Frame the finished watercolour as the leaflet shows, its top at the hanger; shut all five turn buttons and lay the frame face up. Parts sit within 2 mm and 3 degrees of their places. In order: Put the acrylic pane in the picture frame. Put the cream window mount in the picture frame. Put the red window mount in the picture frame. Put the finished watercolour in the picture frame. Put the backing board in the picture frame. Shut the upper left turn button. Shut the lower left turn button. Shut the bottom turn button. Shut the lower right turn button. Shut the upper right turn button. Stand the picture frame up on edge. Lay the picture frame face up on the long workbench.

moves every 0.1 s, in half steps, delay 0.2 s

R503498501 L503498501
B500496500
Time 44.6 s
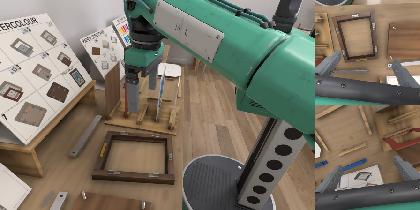C533 R490557470501600500467500406110e553515538 L496562349500600500466500406110e557528281

B499486500
B499472500
B498459500
B498449499
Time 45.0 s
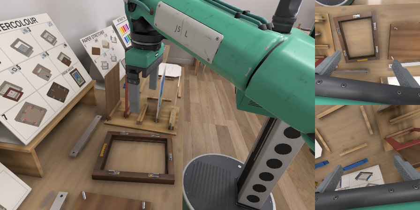C533 R492557474501600501467501406110e555515544 L497562353500600501466501406110e559527287

B497441499
B497439499
B497438500
B498442500
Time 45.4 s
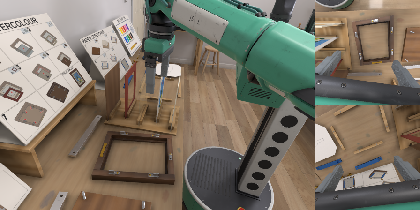C533 R500557495501600500467500406110e562515560 L505562374500600500466500406110e565527303

B498449499
B498459499
B499472499
R501498494 B500485500
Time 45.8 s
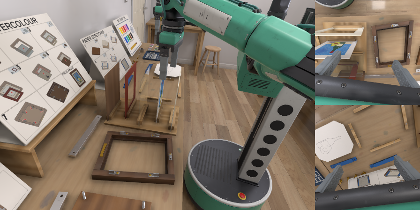C533 R510557519501600500467500406110e572515586 L515561398500600500466500406110e575528329

hold
hold
hold
hold
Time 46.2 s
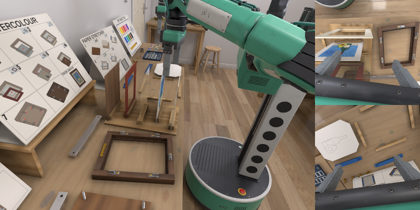C533 R511557522501600500467500406110e574515590 L516562401500600500466500406110e577528333

hold
hold
hold
hold
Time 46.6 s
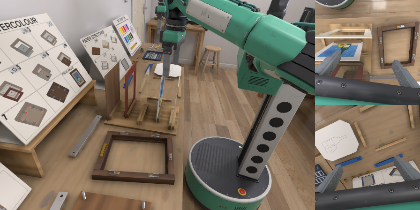C533 R511557522501600500467500406110e574515590 L516562401500600500466500406110e577528333

hold
L496500505500514500488
L486502508500528500465
L479504511500542500500
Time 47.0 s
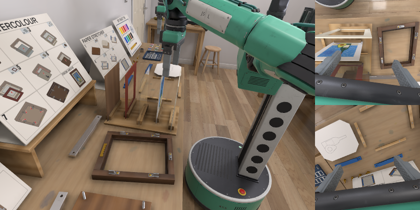C533 R511557522501600500467501406110e574515590 L516562400500600500465500406110e577528333

L472506515500554500466
L467506516501562502500
L466506517501566502485
L466508517501566502500
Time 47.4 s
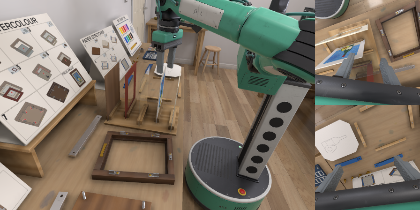C533 R511557522501600500467501406110e574515590 L510563403501600500436500423049e574523336

L466508517498566501500
L466508517498566501500
L467506518501564502500
L467506516501562502500
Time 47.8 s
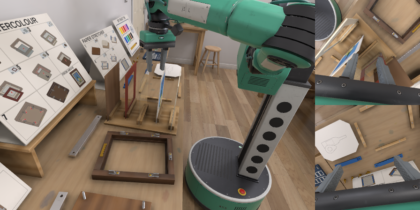C533 R511557522501600500467501406110e574515590 L502565407501600499407500463040e568518340

L471506513501556502500
L479504511500546500500
L485502509500532500500
L494500506501516502500
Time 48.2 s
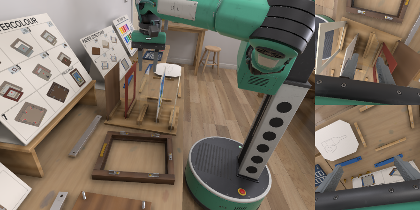C533 R511557522501600500467501406110e574515590 L494567410501600500400501510040e562514346

hold
hold
hold
hold
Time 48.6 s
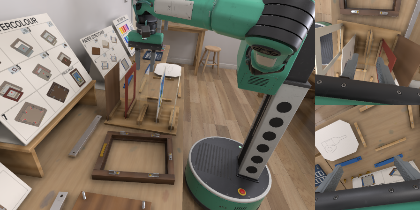C533 R511557522501600500467501406110e574515590 L493568411500600500401500517040e561514346

hold
hold
L506496501
hold
L504496502
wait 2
